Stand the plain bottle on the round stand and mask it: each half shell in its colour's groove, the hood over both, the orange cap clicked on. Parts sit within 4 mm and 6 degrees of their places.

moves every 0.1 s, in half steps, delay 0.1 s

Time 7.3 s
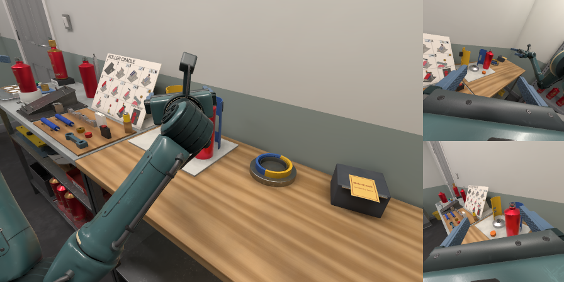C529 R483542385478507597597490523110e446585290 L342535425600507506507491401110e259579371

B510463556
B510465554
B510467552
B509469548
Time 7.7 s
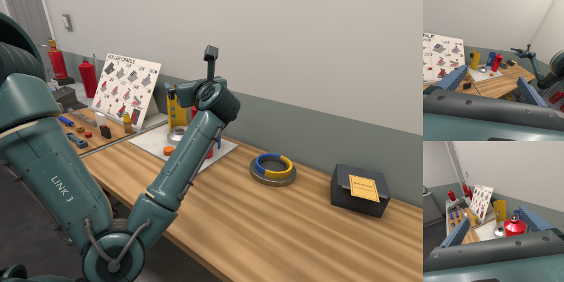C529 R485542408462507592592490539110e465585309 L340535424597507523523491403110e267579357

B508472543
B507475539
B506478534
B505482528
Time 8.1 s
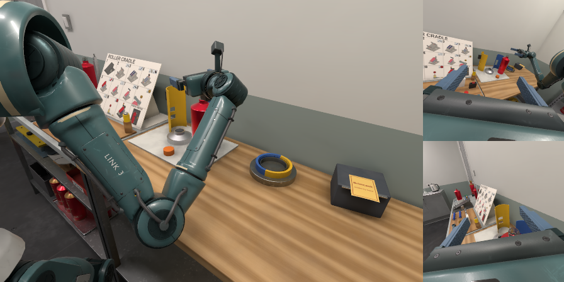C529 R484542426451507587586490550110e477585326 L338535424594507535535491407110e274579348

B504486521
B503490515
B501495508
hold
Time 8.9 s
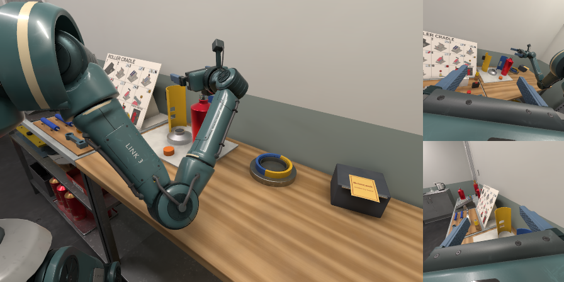C529 R483542435446507584583490555110e483585336 L337535424591507540541491409110e279579343

R474496542498504498485
R462494568493506497500
R455494584491510496488
R452496590487518495500
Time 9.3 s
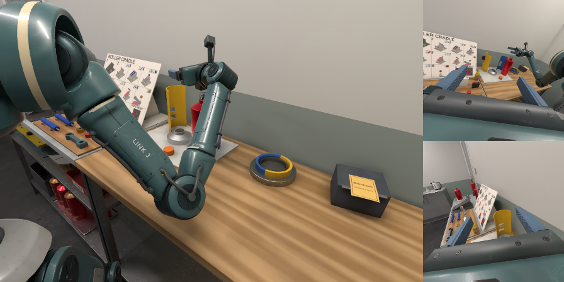C529 R477541445449511585585491552091e486583341 L337535423591507540541491409110e279579343

R454500588482524492493
R459504573480526492500e533468565
R470508558478526493497e493500581
R482508541478526494500e431546605
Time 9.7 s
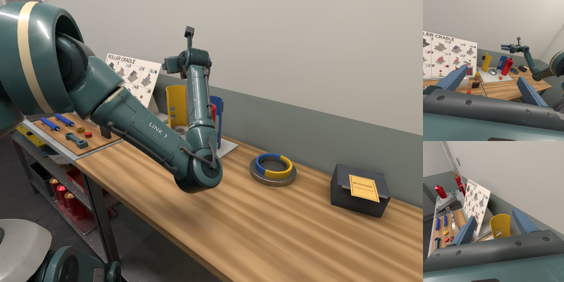C529 R469542461462523590591492541080e495576352 L337535424591507540541491409110e279579343

R488508529480526494500e390560616
R488512519479526496500e384544607
R491512514477526497500e396522594
R495514507475528497500e405506580
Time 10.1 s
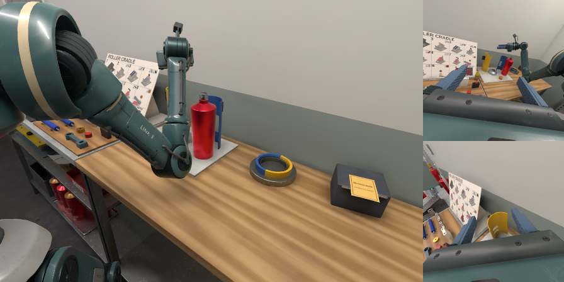C529 R466544468483540590598493521076e476586375 L337535424591507540541491409110e279579343

R497516503475528499496e414498568
R498516498475528499500e423492558
R499518496476528501500e431488550
R502516491476530501500e438484542
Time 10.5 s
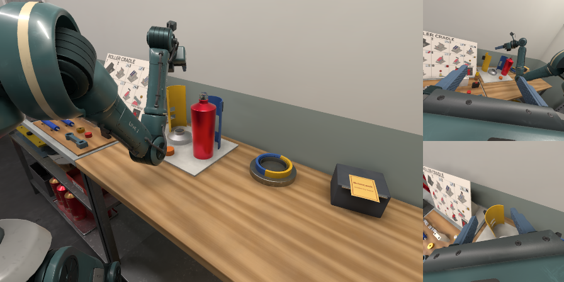C529 R465547468501555583600495501072e457586390 L337535424591507540541491409110e279579343

R503516485476530503494e443484537
R512506481480528504500e401474542
R516506472482524504500e349456547
R513510464480520504500e361450537
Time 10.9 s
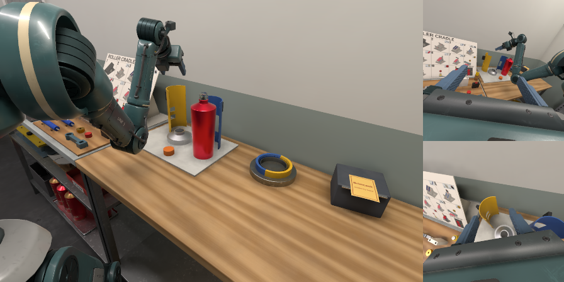C529 R467550466515566573599497483066e441582399 L337535424591507540541491409110e279579343

R524510450479522505500e392440532
R546504431479526507500e412426536
R555500414479528509497e433414539
R560496407479528509500e462414543
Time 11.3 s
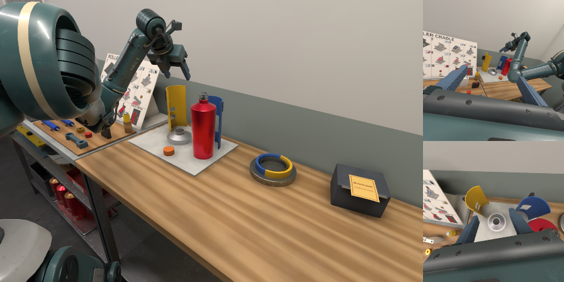C529 R473551453522578559594499465066e416569407 L337535424591507540541491409110e279579343

R563496406479524509500e489418545
R564494410481522508500e514424544
R557494424485520505500e524440536
R543496442489514505500e526458527
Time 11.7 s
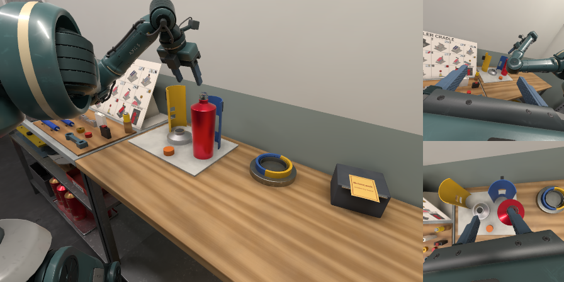C529 R485550434525586544587501450063e412551416 L337535424591507540541491409110e279579343

R527498465494508501500e518476515
R512498487498504500500e511492506
Re504500501
R502500500
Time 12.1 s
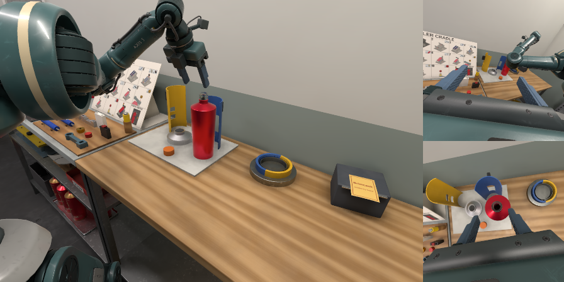C529 R490549428525588540584501446063e416545420 L337535423591507540541491409110e279579343

R502500500500500498494
R507514505e493498497
R515534511500502500491e483494496
R520546516500504500500e476488495
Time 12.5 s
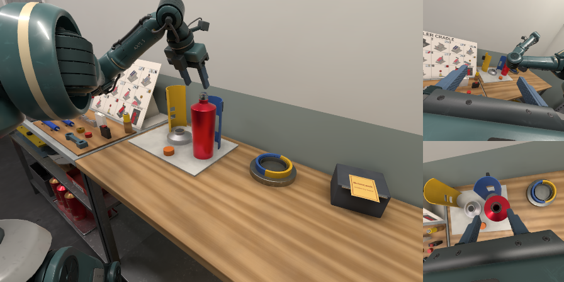C529 R491551428525588539584500446053e416545420 L337535423591507540541491409110e279579343

R522550518e476492495
R518544517500502498500e489502494
R511534514
R506520507
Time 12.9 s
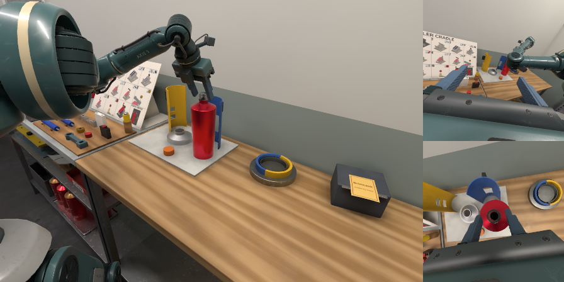C529 R495561432526588539583500444050e412544419 L337535423591507540541491409110e279579343

R502508502
hold
R500500500500500500460
R500498500500500500460
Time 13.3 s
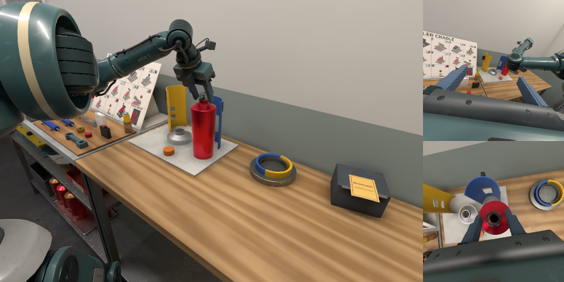C529 R495563432527588539583499444050e412546419 L337535423591507540541491409110e279579343

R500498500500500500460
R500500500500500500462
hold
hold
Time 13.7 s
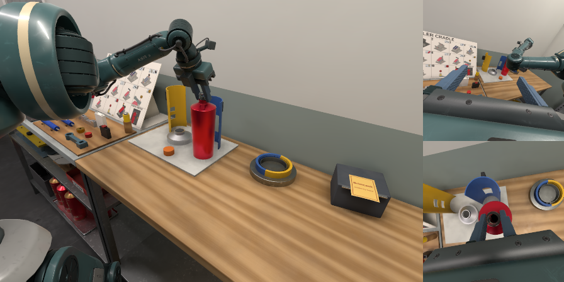C529 R495563432527588539583500444029e412545419 L337535423591507540541491409110e279579343

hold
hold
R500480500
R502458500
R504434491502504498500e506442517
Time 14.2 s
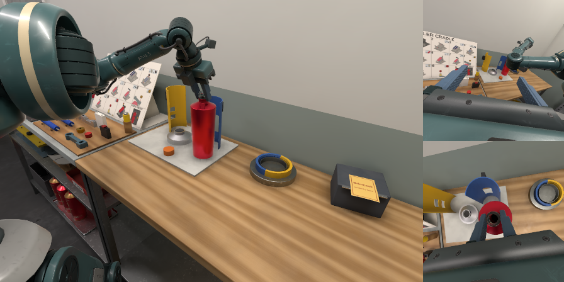C529 R495560432526589538583500444029e412545419 L337535424591507540541491409110e279579343

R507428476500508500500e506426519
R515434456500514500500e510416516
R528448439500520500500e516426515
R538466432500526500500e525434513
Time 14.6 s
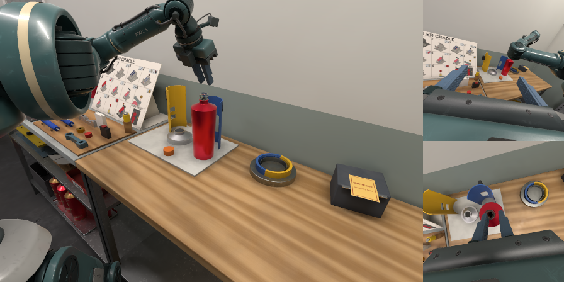C529 R498547425529588537578500438018e414530423 L337535424591507540541491409110e279579343

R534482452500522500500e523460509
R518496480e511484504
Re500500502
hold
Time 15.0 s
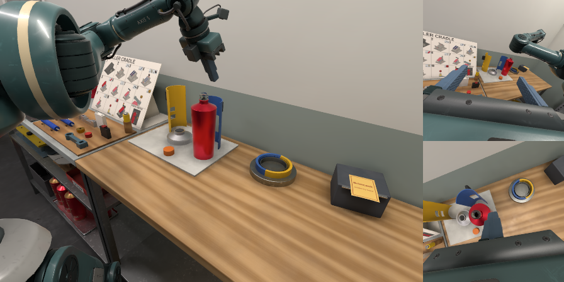C529 R503543417533588533570500429000e418521425 L337535423591507540541491409110e279579343

hold
hold
R488506509500494500525
R473512518500488500540
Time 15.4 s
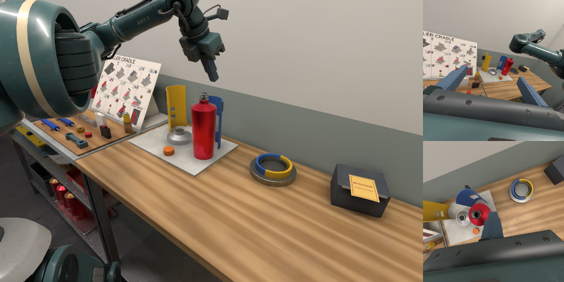C529 R503543417534588533571500429000e418521425 L337535424591507540541491409110e279579342

R459518529500482500540
R451524537500478500540
R458522532500480502536
R470514521500486502500
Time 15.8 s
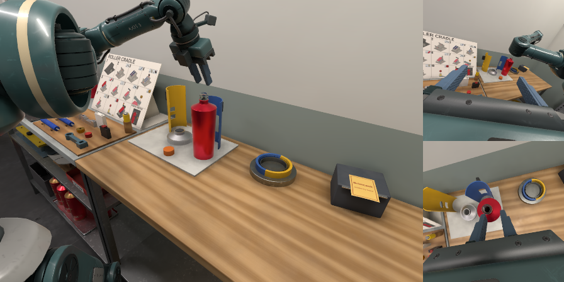C529 R494548424529588537580500440034e410524422 L337535424591507540541491409110e279579343

R484506512500492500500
hold
R500500500
hold
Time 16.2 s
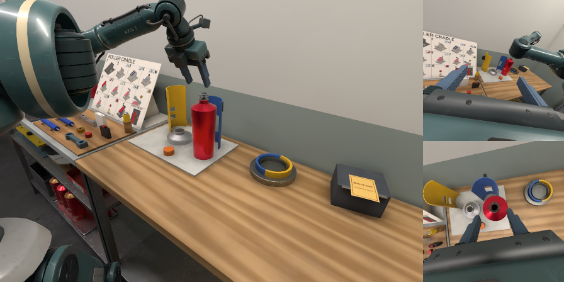C529 R491549426527588539583500444057e407526420 L337535424591507540541491409110e279579343

hold
hold
R506520509500500500497
R512542518500500502493
R515554521
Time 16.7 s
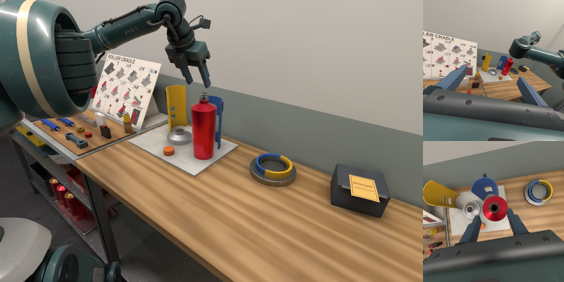C529 R492550427527588539583500444057e407526420 L337535423591507540541491409110e279579343

R515552521
R512544518
R509530512
R506516507
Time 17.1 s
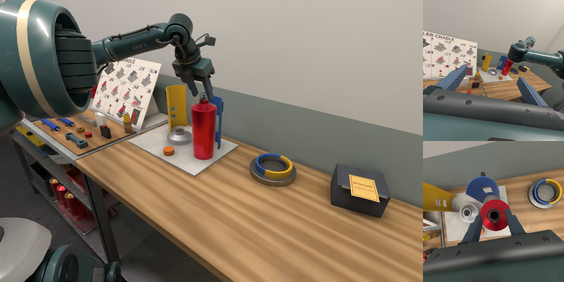C529 R495561431526588539583501444050e408532420 L337535424591507540541491409110e279579343

hold
hold
R500500500500502500460
R500500500500502500460
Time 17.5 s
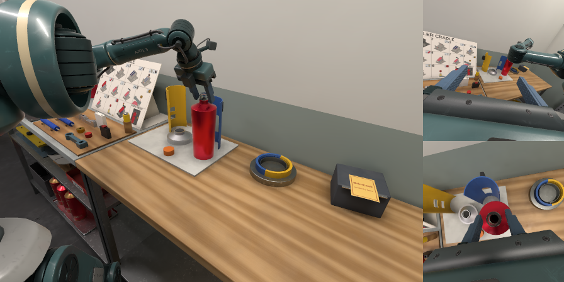C529 R496563432526588539583501444050e408533420 L337535424591507540541491409110e279579343

R500500500500500500460
R500498500500500500465
hold
hold
